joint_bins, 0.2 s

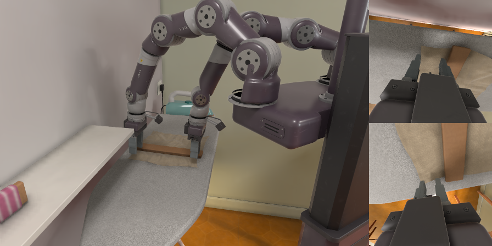R joints -59 71 -1 85 -3 22 15, 308 217 929, 5 5 -100, 72 -69 0, 26. L joints 26 50 42 60 -4 23 24, 467 396 925, 6 6 -100, 72 -70 0, 48. Torso joints 887. Base. Camera -446 689 1410, 81 -46 -37, -49 -87 0

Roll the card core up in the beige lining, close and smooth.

123 133 127 120 127 130 135 69 133 132 125 123 128 130 123 129 128 128 128 128
